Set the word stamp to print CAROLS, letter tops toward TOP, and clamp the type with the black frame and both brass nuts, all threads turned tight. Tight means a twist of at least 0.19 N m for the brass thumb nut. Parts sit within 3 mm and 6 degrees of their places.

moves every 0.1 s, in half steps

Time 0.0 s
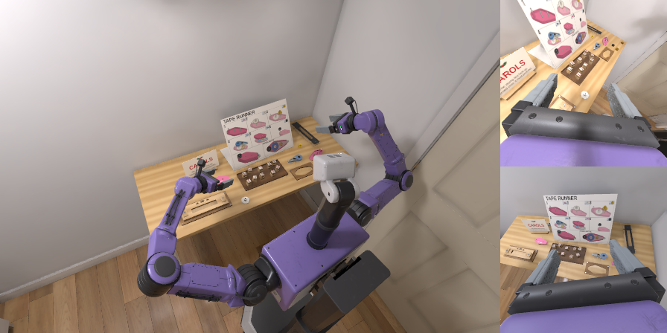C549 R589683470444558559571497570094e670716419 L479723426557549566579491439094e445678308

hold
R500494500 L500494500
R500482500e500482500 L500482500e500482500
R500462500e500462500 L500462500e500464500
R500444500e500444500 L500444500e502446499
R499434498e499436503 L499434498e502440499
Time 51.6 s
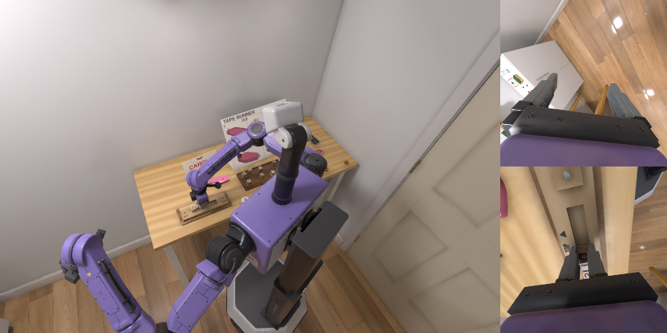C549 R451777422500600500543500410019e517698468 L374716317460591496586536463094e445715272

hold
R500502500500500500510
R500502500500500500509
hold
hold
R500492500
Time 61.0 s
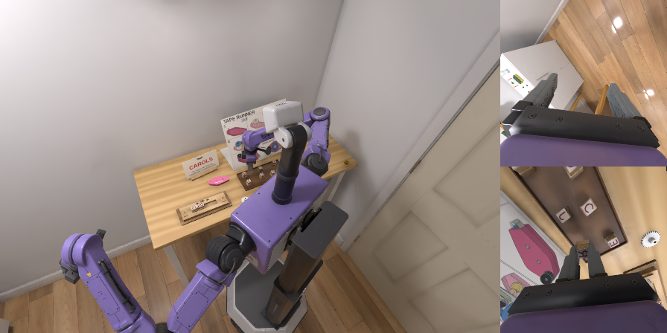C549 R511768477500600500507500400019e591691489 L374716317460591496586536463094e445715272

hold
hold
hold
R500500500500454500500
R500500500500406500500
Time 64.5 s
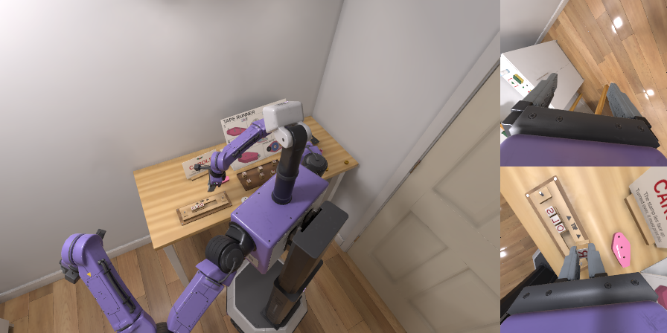C549 R461758433474597504482492598019e541692485 L374716317459591496586536463094e445715272

R468528439498462467500
R476538451499466465500
R487552466500468466500
R495560478499474469500
R499560490500482479500
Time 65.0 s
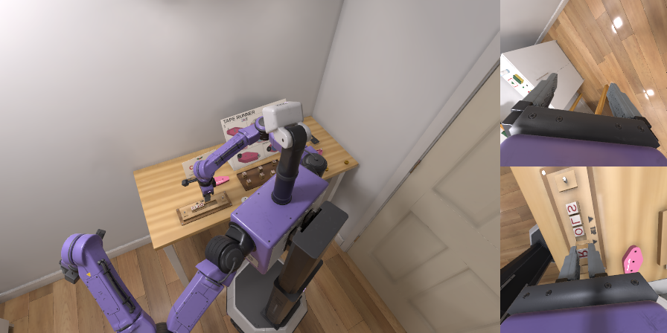C549 R457767425497600499459499591019e526695476 L374716317460591496586536463094e445715272

R501552496e486534488
R500534500
hold
R500506500
R502502499
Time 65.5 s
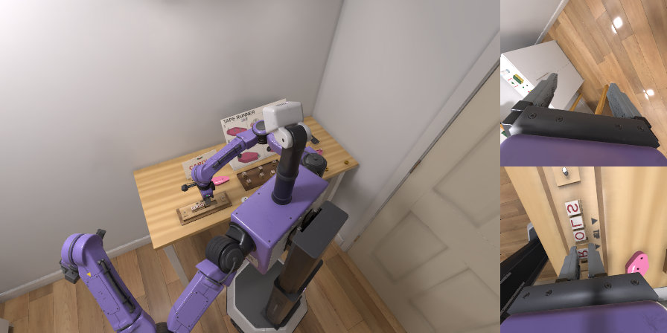C549 R457772425500600500457500590019e523700474 L374716317460591496586536463094e445715272

hold
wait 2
R499504498
R499510496498498501500
R498516494
R499518496
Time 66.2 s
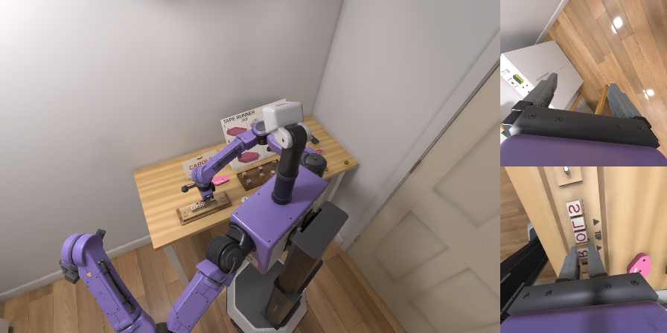C549 R457774424500600499456501590019e523701473 L374716317460591496586536463094e445715272

R497518499500500500500
R497518499
R497516499
R497512499
hold
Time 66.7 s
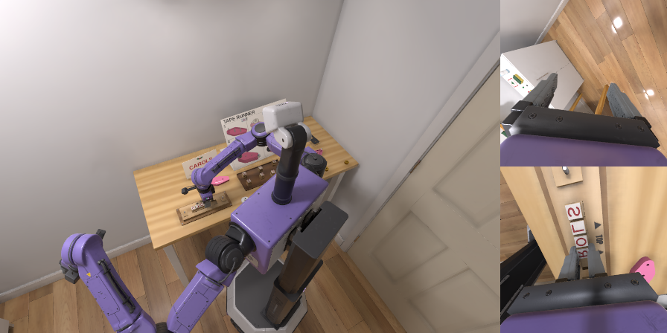C549 R456777424500600499457501590019e522702473 L374716317460591496586536463094e445715272

hold
hold
R500502500500500500510
R500502500500500500509
hold
hold
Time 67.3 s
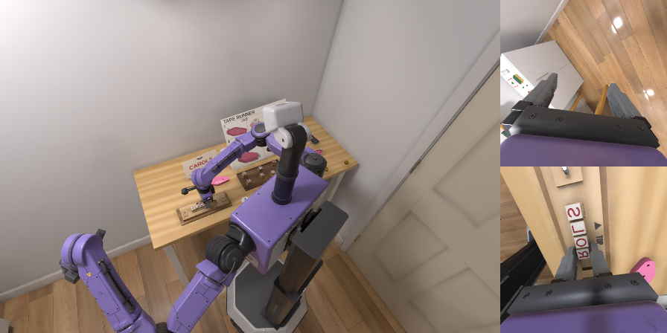C549 R456777424500600499457501590028e522703473 L374716317460591496586536463094e445715272

R500490500
R500476500
R502450506500500508500
R505422515502502520500e537462532
R515410539504504534506e569460554
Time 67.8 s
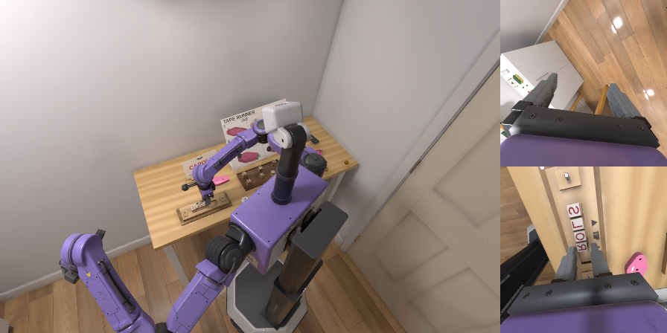C549 R456769425494600500457498590028e524699474 L374716317460591496586536463094e445715272

R529416566507506544500e604468570
R547440596510508545500e630478574
R561464615514508544500e650496570
R573482626515508533500e662506560
R582494627515508522500e658512543
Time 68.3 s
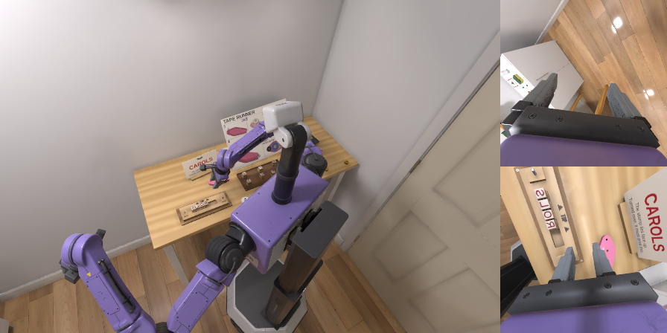C549 R467759445466594508465479591034e549695488 L374716317460591496586536463094e445715272

R591498624516510510500e651506528
R601500621515510500500e640504513
R607500615513510494500e639498500
R614502611512510490500e637504490
R621504605511510488500
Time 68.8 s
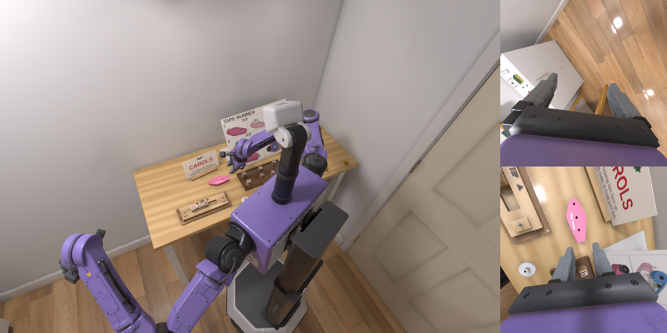C549 R487759468466592519471471591034e579696491 L374716317460591496586536463094e445715272

R625502599511510488500
R630502593510512484500
R636502585507512481500
R637502576504512472500
R638504566499512463500
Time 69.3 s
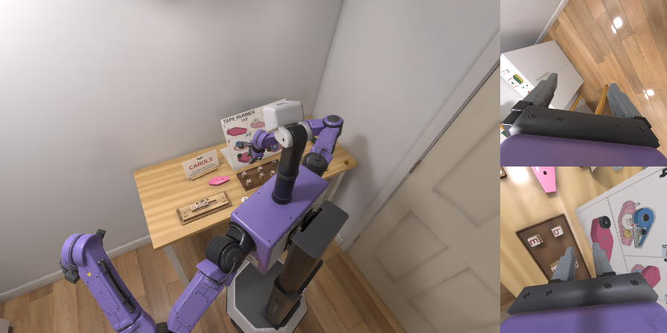C549 R513759486479594526474469591034e606697483 L374716317460591496586536463094e445715272

R633504555494512454500
R621506546488512449500
R610508537486510448500
R599512530483510447500
R589518524484510448500
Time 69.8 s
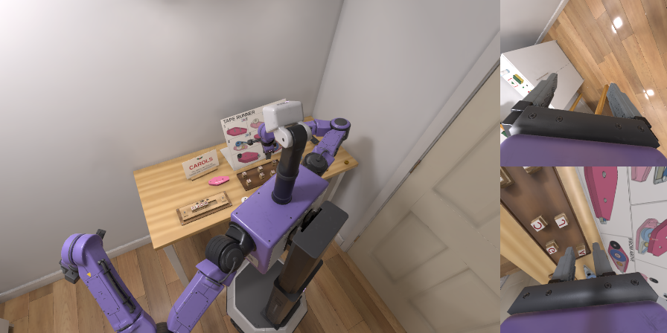C549 R536761494512597519474485595034e613698478 L374716317460591496586536463094e445715272

R578526522482510449500
R560532517484508455500
R539532511487506464500
R520524504493504477500
R509514501
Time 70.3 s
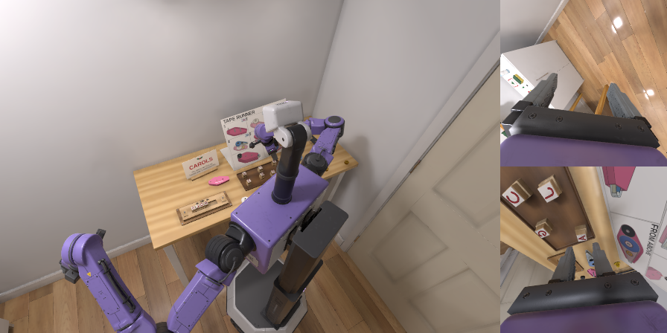C549 R546766497536593509476500597034e608698482 L374716317460591496586536463094e445715272

hold
R502502499499500498500
hold
R500500500
hold
hold
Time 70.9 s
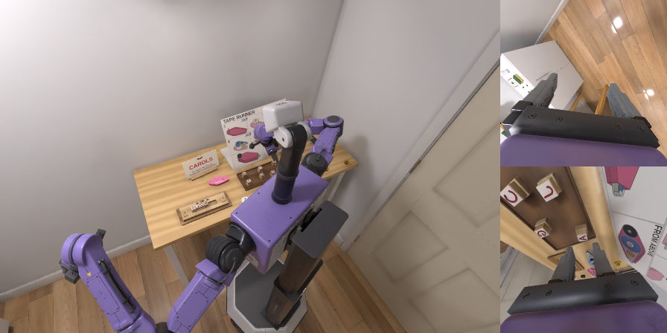C549 R546767497538592509476500597034e607698482 L374716317460591496586536463094e445715272

R500514500e497508499
R497530499500498500500e494510502
R497546499502496499500e490512503
R497550499e489512504
R500548500
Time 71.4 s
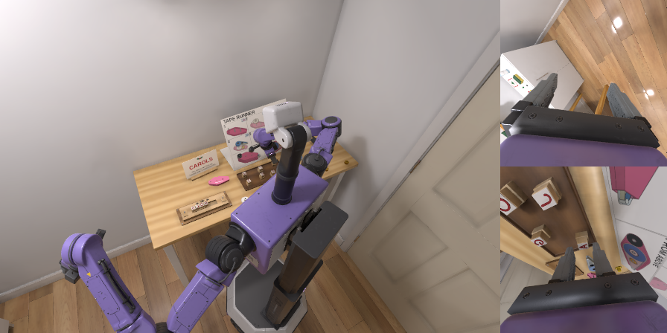C549 R546773496538592510475500597034e605700483 L374716317460591496586536463094e445715272

R502540499
R500526500
hold
hold
R500502500500500500466
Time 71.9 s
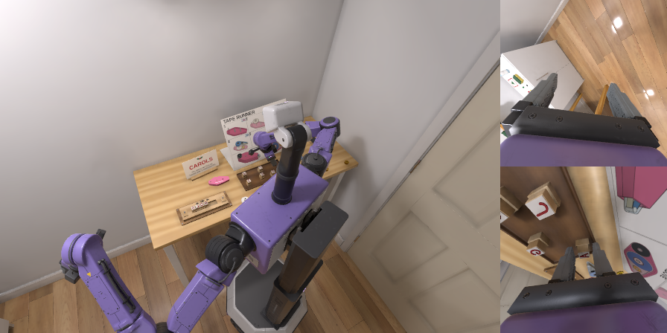C549 R545778496538592510475499597034e604701484 L374716317460591496586536463094e445715272

hold
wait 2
R500498500
R500490500
R500476500
R500456500
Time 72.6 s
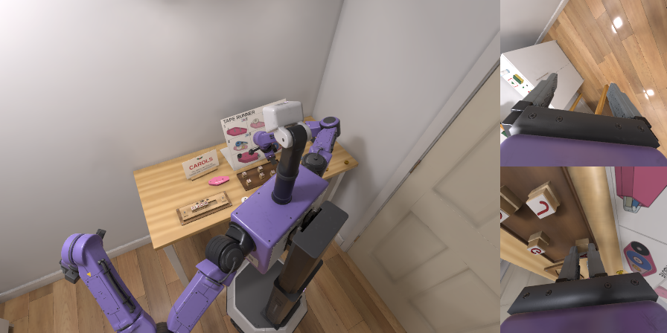C549 R546776496538592510475500597019e604700484 L374716317460591496586536463094e445715272

R500440500
R500438500
R502450499
R500470500
hold
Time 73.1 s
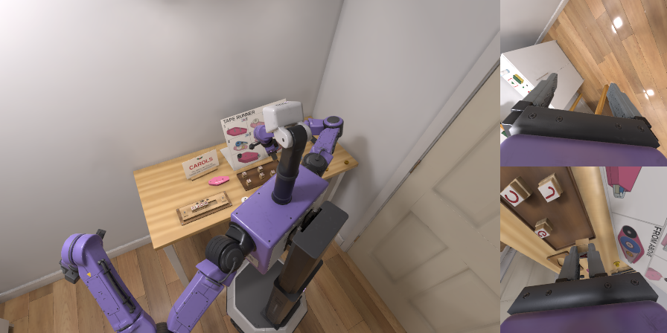C549 R546766496538592510475499597019e607699482 L374716317460591496586536463094e445715272

hold
hold
hold
R500500500516542505500
R500500500535584510500
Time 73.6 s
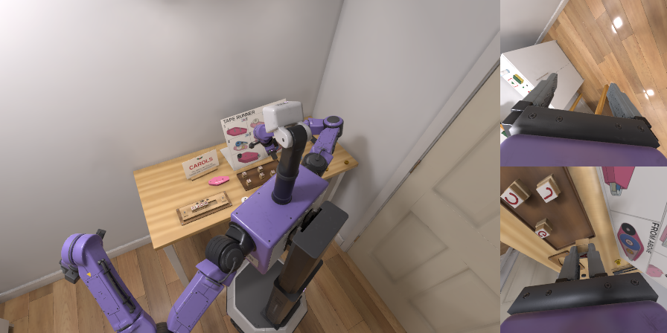C549 R546766496538592510484496599019e607698483 L374716317460591496586536463094e445715272

R500500500550620514500
R500500500555634514500
R500500500557638516500
R502500499557638516500
R500498500557638516500
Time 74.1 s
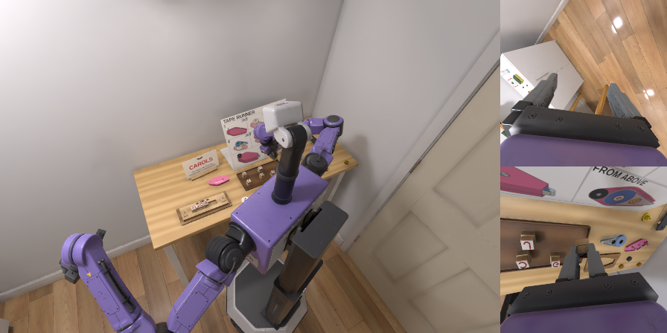C549 R546766496538592510567465565019e606697483 L374716317460591496586536463094e445715272

R500498500555632514500
R497490499540600515500
R493480498526562515500
R479464492514534523500
R458452486512524530500
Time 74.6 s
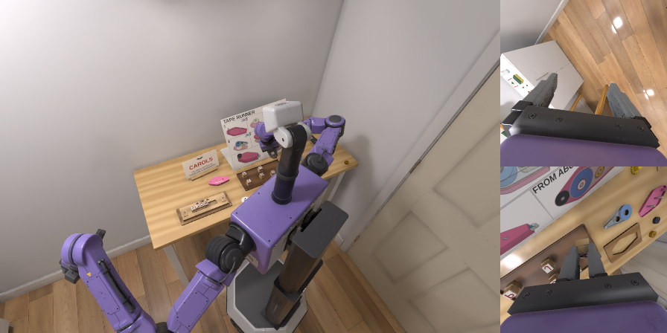C549 R544762496532594511594467510019e608697482 L374716317460591496586536463094e445715272

R433452475511526536500
R413462469510528539500e487496511
R396478462508530539500
R386490456506532540500
R379496448502536539500
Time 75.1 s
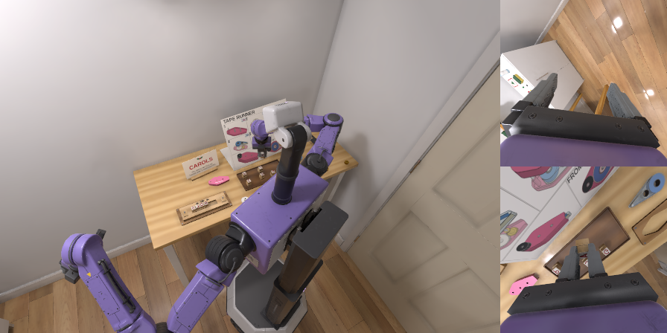C549 R525756489510599513599492489019e605695483 L374716317460591496586536463094e445715272

R376500440499540536500
R373500431494542533500
R373500423491542530500
R374500414488544527500e399484525
R379500408485544526500e397488520
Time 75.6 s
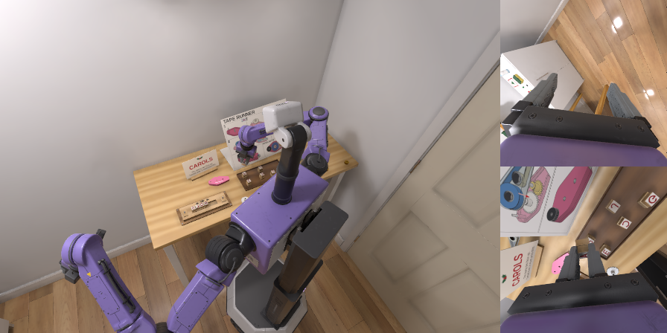C549 R501756475493599509591510460019e588691489 L374716317460591496586536463094e445715272

R385500400483544524500e400494515
R389500394481544525500e400496508
R396500388480544523500
R400500383477544522500
R409500378474542519500e398494490
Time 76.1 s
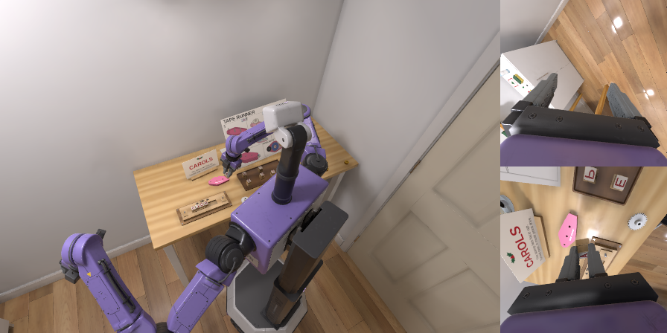C549 R479756453479598500573516433019e567689491 L374716317459591496586536463094e445715272

R415500376471542515500e401498485
R421508376468542512500e404514482
R427522380468540512500
R442550401468536510500
R458574425470532512500
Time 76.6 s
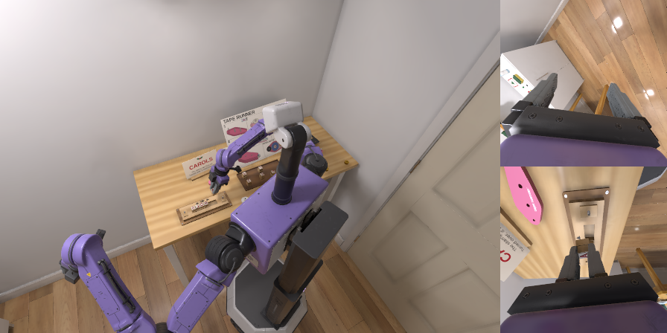C549 R465760431470595488550505414019e548691488 L374716317460591496586536463094e445715272

R475578455478522509500e475558495
R489568478e494550500
R498544494
R500524500
hold
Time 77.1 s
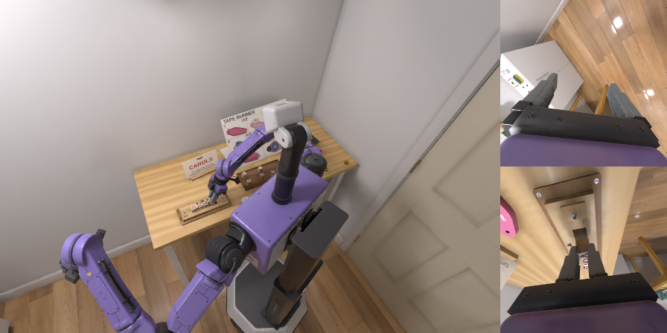C549 R463771427466592483544499410019e545699487 L374716317460591496586536463094e445715272

hold
hold
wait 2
R498504501
R496510499
R496514499
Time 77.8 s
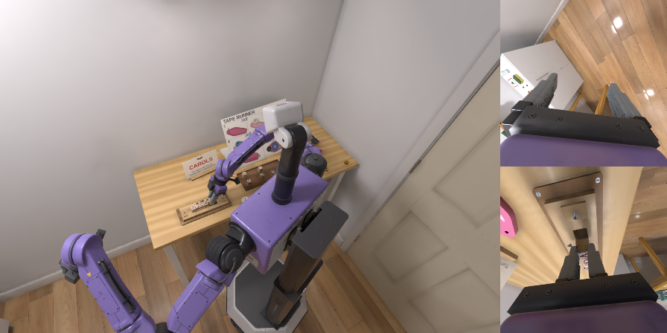C549 R462772427466592483544500410019e545700487 L374716317460591496586536463094e445715272

R497518499
R497518499
R497518499
R497514499
R498512501
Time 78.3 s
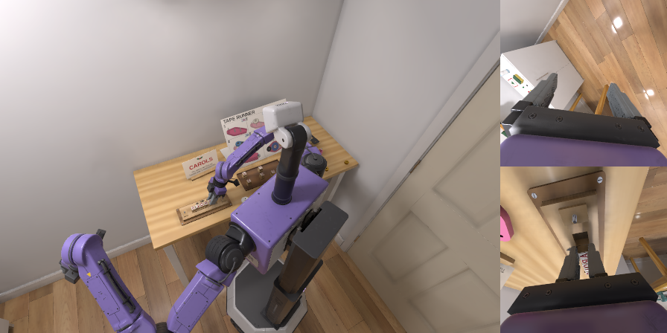C549 R462775426466592483544500410019e544701486 L374716317460591496586536463094e445715272

hold
hold
hold
R500502500502500499510
R500502500502500499509
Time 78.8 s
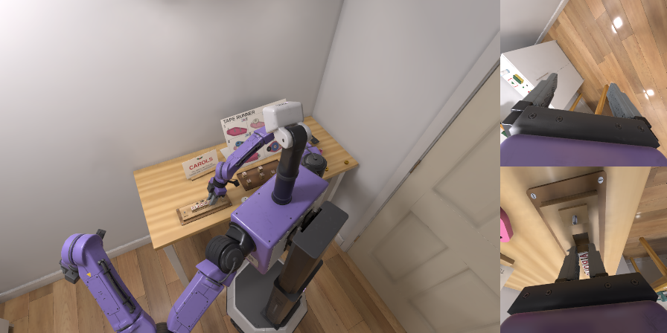C549 R461776426466592483544500410029e544702486 L374716317460591496586536463094e445715272

hold
hold
R500492500
R500478500
R502454508504502501500e508476504
R507424521513502502500e514452506
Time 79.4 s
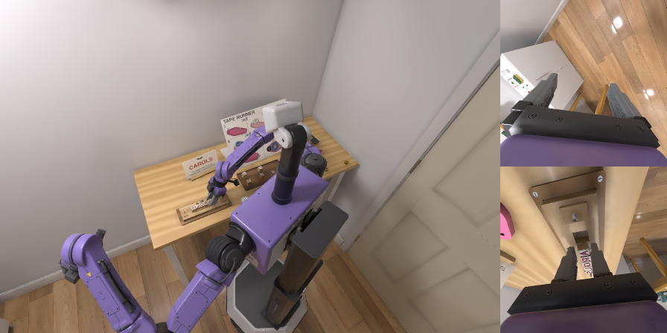C549 R461773427466593484544501410028e544700486 L374716317460591496586536463094e445715272

R516414550523504505506e530442509
R526422584533504506500e551438515
R538446614537504505500e569454518
R546468632539502503500e579466517
R556486638533502498500e590486518
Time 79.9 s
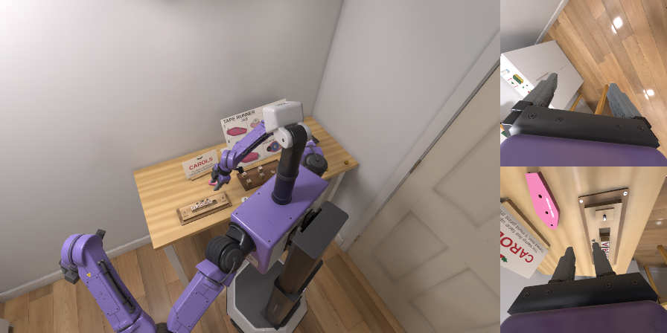C549 R467760442462592503541520411034e554690489 L374716317460591496586536463094e445715272

R568496636528500495500e603494516
R581500625520500491500e615502512
R597502614518500490500e623508505
R610500597513500489500
R624500581513500488500
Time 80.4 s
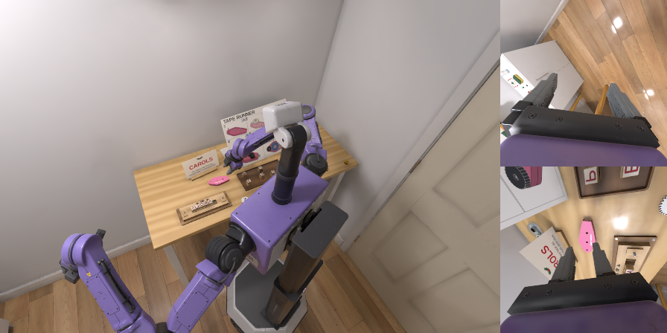C549 R482759467466592517542532415034e576690491 L374716317460591496586536463094e445715272

R632502561508500487500
R641502542502498487500
R637504522491496486500
R626506507476494484500
R611508494465492488500
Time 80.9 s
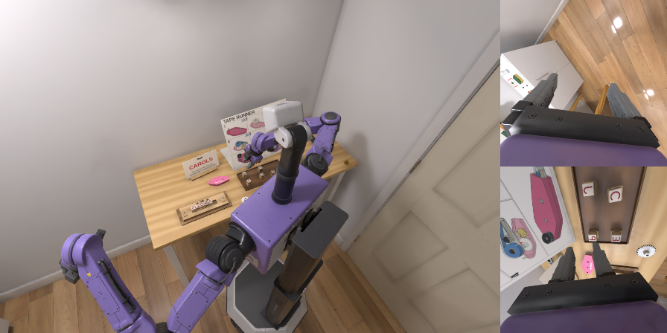C549 R509759475473595516546527416034e605695483 L374716317460591496586536463094e445715272

R601512487456492493500
R590520486454492502500
R577530486457492511500
R560534490463494516500
R537534492473496515500
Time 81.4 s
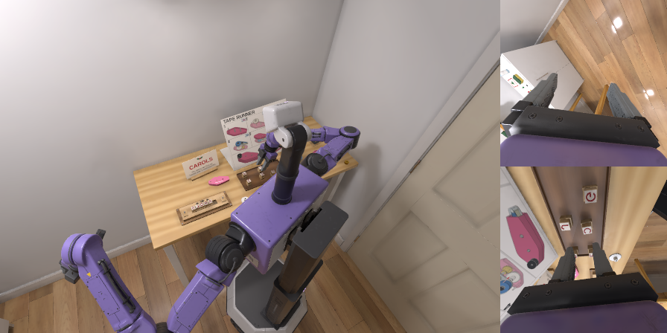C549 R526763473471595487551504414034e625703468 L374716317460591496586536463094e445715272

R518526497483498512500
R506516498
hold
hold
hold
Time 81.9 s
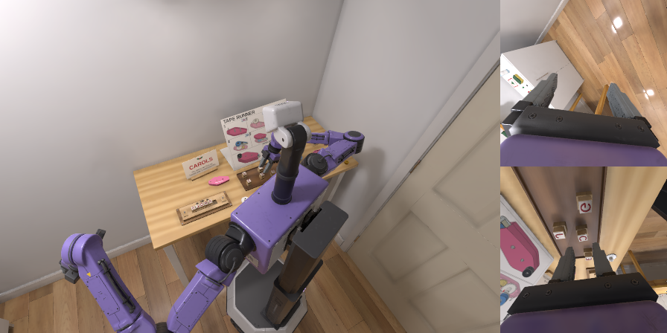C549 R528767473466592480552500414034e628705464 L374716317460591496586536463094e445715272

hold
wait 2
R499514498
R501530497
R501546497
R502552499499498498500
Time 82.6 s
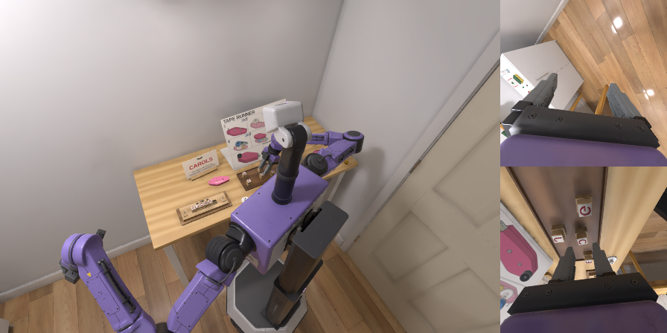C549 R528770472466592480552500414034e627705465 L374716317460591496586536463094e445715272

R500550500
R501542502
R500526500
hold
hold
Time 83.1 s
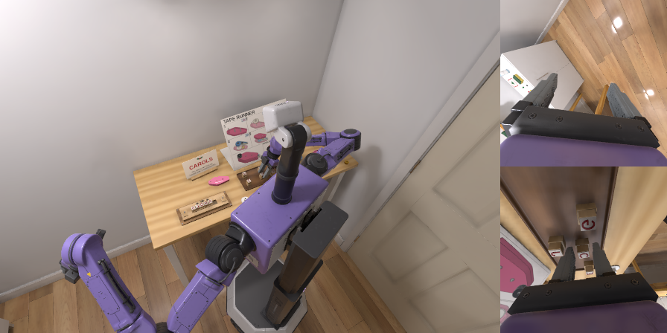C549 R528778472467592479553499415034e625704467 L374716317460591496586536463094e445715272

R500500500501500502466
R500500500
hold
hold
R500500500
R500490500
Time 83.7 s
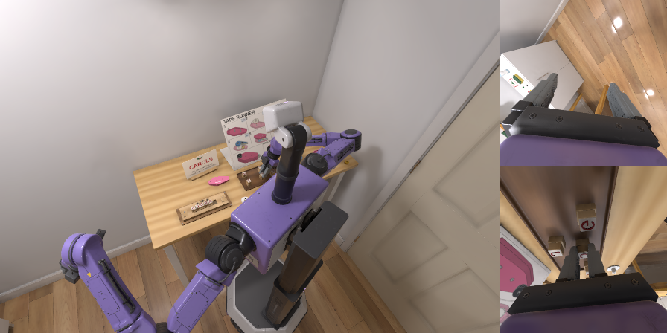C549 R528778472467592479553500415019e626704467 L374716317460591496586536463094e445715272

R500478500
R498456501
R500440500
R500438500
R500450500
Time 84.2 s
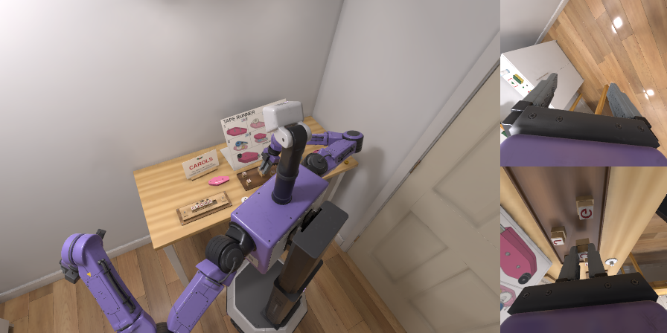C549 R528769472466592480552500415019e627705465 L374716317460591496586536463094e445715272

R500470500499500498500
hold
hold
hold
hold
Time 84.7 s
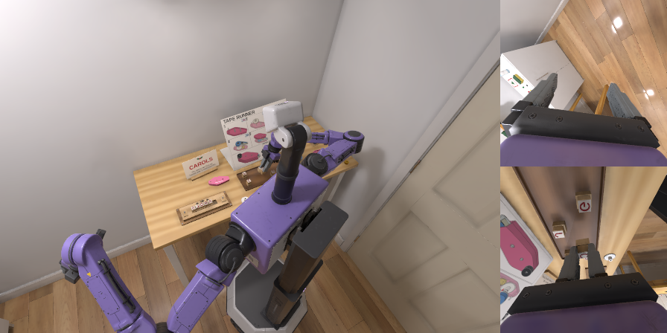C549 R528766472467592479552500415019e627705465 L374716317460591496586536463094e445715272

R500490500503502497500
R497480503508502493500
R483464505519504488500
R463452509528504483500
R438454511537506484500
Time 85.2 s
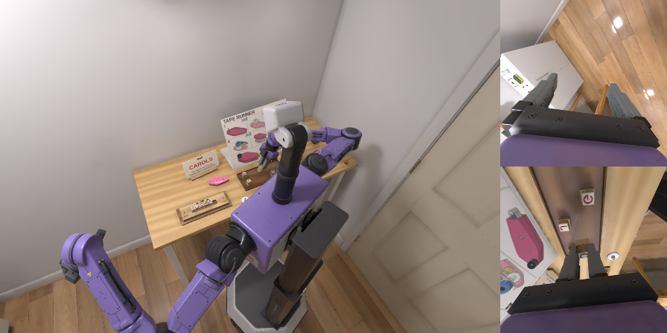C549 R525760473473596490551505414019e625703468 L374716317459591496586536463094e445715272

R416462514543508489500
R397476513544510501500
R383484509541508510500
R371492497528506516500e374462565
R362496482512504517500e364470555
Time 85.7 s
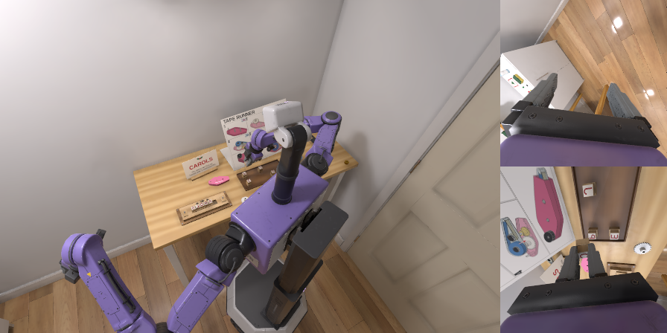C549 R504756475473595516546528415019e603693484 L374716317459591496586536463094e445715272

R362498460498502515500e359476544
R365500438492502513500
R379500414489502512500
R394500395487502511500
R413500376482500510500e380490500
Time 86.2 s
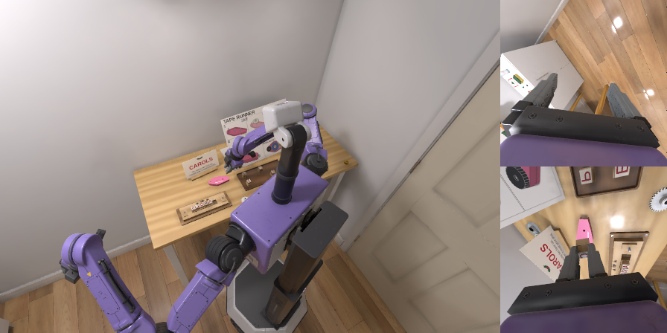C549 R479756461466593512542527413019e574688491 L374716317460591496586536463094e445715272

R430502365477498507500e391496492
R442510357468498504500e405514492
R453522358463498501500
R464550379460496500500
R475574407464496499500
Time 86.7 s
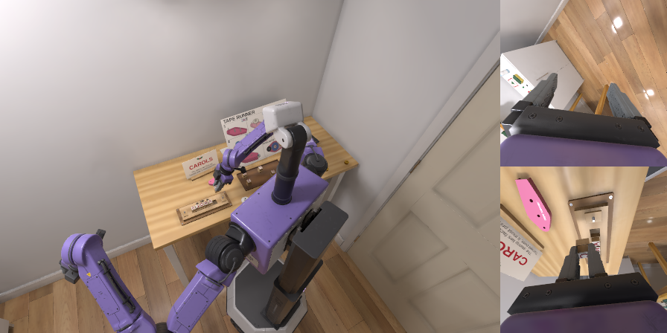C549 R468760434464593492543509410019e554690489 L374716317460591496586536463094e445715272

R487580445474498498500e472562496
R496566474
R501542491
R502522499498500501500
hold
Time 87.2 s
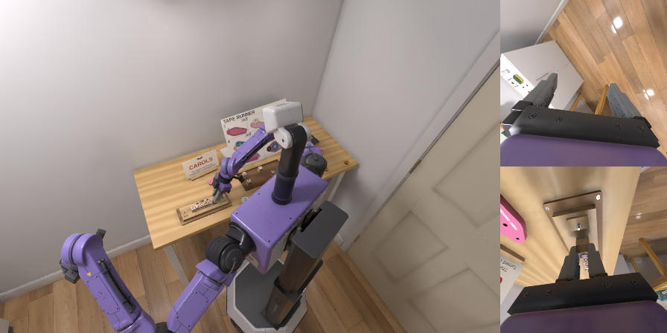C549 R467771429465592484543501410019e550698489 L374716317460591496586536463094e445716272

hold
hold
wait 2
R497504499
R495508497
R495510497
